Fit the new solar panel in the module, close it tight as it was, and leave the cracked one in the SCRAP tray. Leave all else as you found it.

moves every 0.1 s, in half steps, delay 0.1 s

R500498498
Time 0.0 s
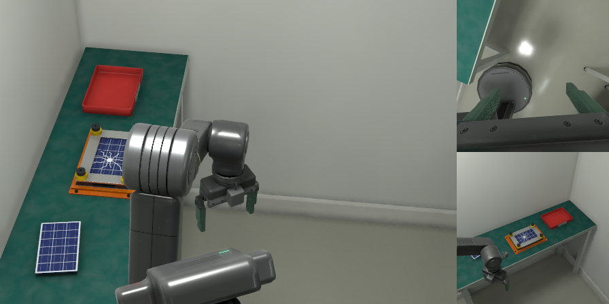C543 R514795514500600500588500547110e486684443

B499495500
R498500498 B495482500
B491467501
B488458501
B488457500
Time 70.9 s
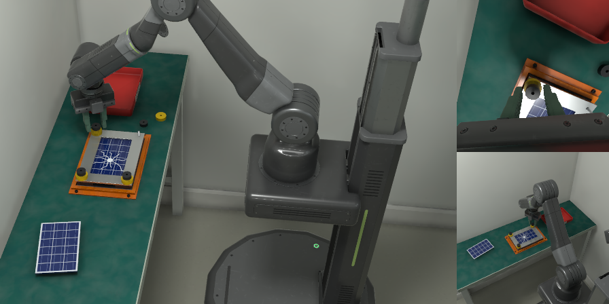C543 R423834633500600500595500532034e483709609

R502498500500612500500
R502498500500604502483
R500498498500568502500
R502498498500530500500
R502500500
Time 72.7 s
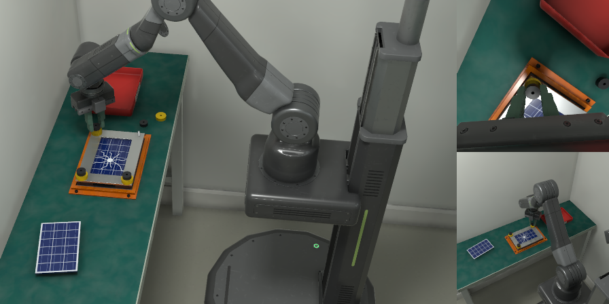C543 R423834633500600500574500567023e483709609

R502500500500382500500
R502500500500382500500
R502500498500380500500
R502500498500380500500
R502500498500382500500
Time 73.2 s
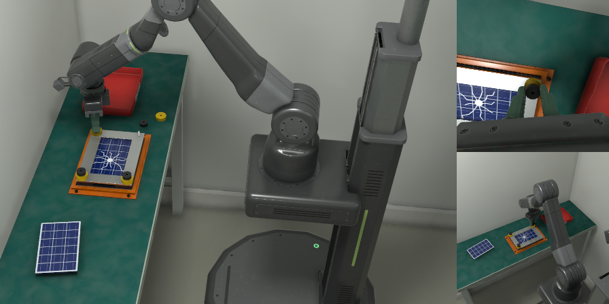C543 R423834634500600500472500596023e483709609

R502500498500382500500
R502500498500382500500
R502500498500382500500
R502500498500382500500
R502500498500382500500
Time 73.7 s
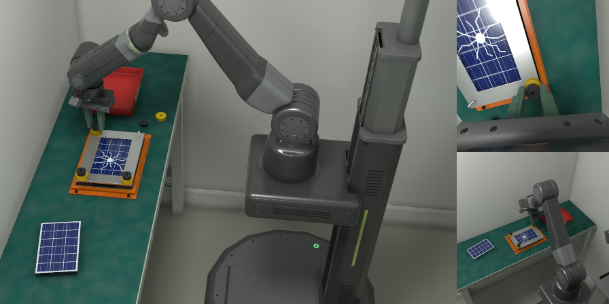C543 R423834634500600500401500516023e483709609

R502500498500382500500
R502498498500388500500
R502496498500422500500
R502494498500460500500
hold
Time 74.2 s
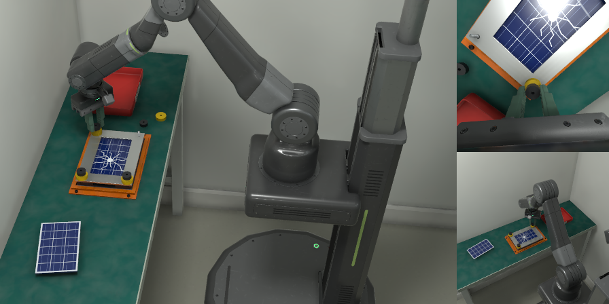C543 R423834634500600501433501426023e483709608

hold
R502496500500500500500
hold
R502494498
R502482498
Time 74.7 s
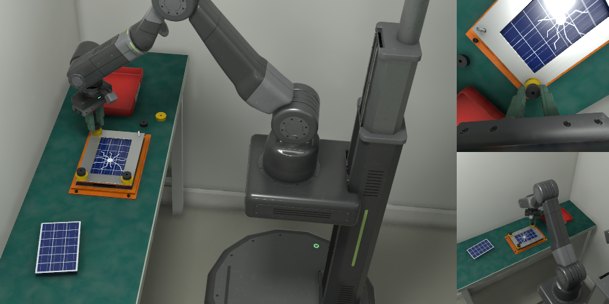C543 R423833634500600501438501422024e483709608

R502470500498502500500
R502476506498512500500
R502490516500526500500
R502498528500550500500
R504500542500574500500
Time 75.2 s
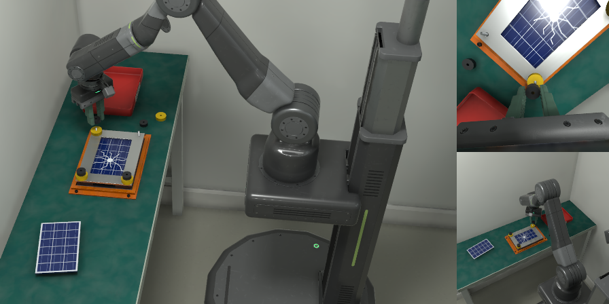C543 R423829636500600500427500432024e485707609

R507512554500594500500
R507528558500604500500
R507548552502594500500
R506562542502574500500
R504556526502548502500
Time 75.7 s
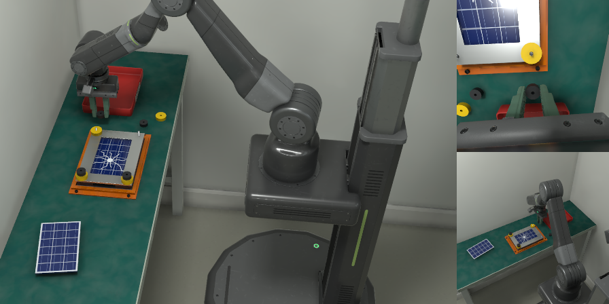C543 R425837650501600500401501510024e482712617

R502538512500526502500
R502518502500510500500
R502506500500502500514
hold
hold
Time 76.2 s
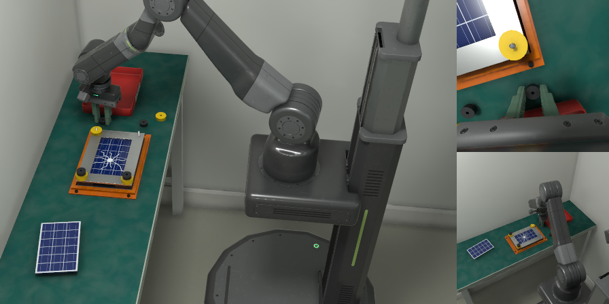C543 R425845653500600500404500528024e478717621

hold
hold
hold
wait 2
R502476500
R502452500500500500508
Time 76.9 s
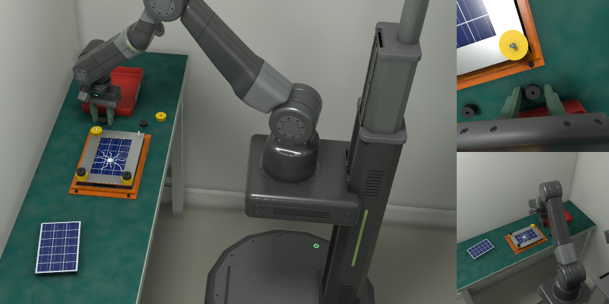C543 R425845653500600500404500528037e478717621

R500434496500502500500
R500432490500508500500
R500454474500526500500
R498480456500546500500
R495496438500560500500
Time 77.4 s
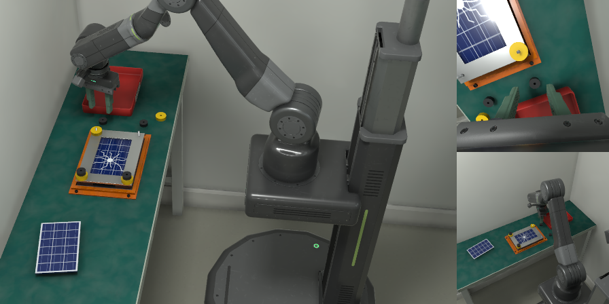C543 R425830649500600500409500541046e485709617

R495498428500572500500
R495498438500576500500
R498500456500576500500
R500514478500574500500
R502526492500570500500
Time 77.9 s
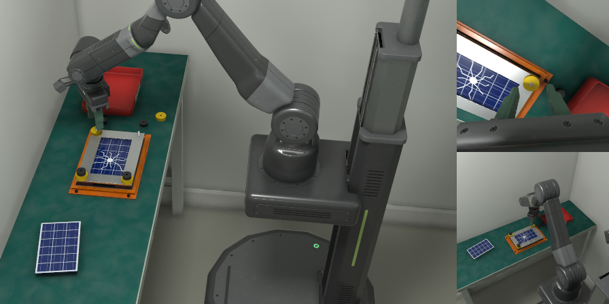C543 R423831634500600500455500589046e485707609

R502532498500552500500
R502530500500532500500
R502520500498516500500
R502506500498506500479
hold
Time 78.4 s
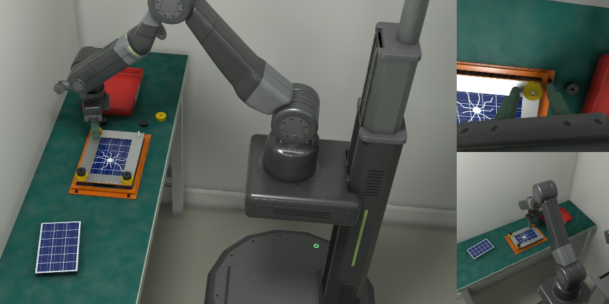C543 R423838634500600500489500599045e481711609

hold
hold
hold
hold
hold
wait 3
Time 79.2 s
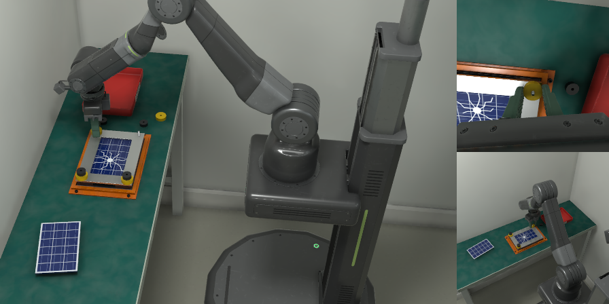C543 R423838633500600500489500599030e481711609

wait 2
R502478500502514502500
R502458500502532502500
R502456500500554500500
R504468504500574500500
R520482522500584500500
